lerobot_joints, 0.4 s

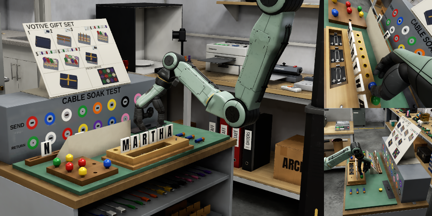R joints 13 12 107 20 -100 -41, 559 -36 91, -13 -10 -99, 81 56 -17, 30, tips 18 31 148, 31 79 150, 8 80 150, -13 49 80. Torso joints 728. Base. Camera -462 1568 627, 51 -83 -24, -85 -52 1
{"j1.pos": 13.0, "j2.pos": 11.9, "j3.pos": 107.5, "j4.pos": 20.1, "j5.pos": -99.7, "j6.pos": -41.1, "grip.pos": 26, "thumb_x.pos": 18.1, "thumb_y.pos": 30.7, "thumb_z.pos": 148.2, "index_x.pos": 30.8, "index_y.pos": 79.5, "index_z.pos": 150.1, "middle_x.pos": 8.4, "middle_y.pos": 80.3, "middle_z.pos": 150.1, "ring_x.pos": -13.4, "ring_y.pos": 48.6, "ring_z.pos": 79.6, "t1.pos": 727.6, "forward.pos": 0.0, "left.pos": 0.0, "turn_left.pos": 0.0}

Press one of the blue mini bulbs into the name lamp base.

{"j1.pos": 13.2, "j2.pos": 11.6, "j3.pos": 108.3, "j4.pos": 20.8, "j5.pos": -100.2, "j6.pos": -41.0, "grip.pos": 22, "thumb_x.pos": 20.9, "thumb_y.pos": 35.9, "thumb_z.pos": 148.5, "index_x.pos": 30.7, "index_y.pos": 78.8, "index_z.pos": 150.0, "middle_x.pos": 8.4, "middle_y.pos": 80.9, "middle_z.pos": 150.1, "ring_x.pos": -13.4, "ring_y.pos": 48.3, "ring_z.pos": 79.4, "t1.pos": 726.4, "forward.pos": 0.0, "left.pos": 0.0, "turn_left.pos": 0.0}
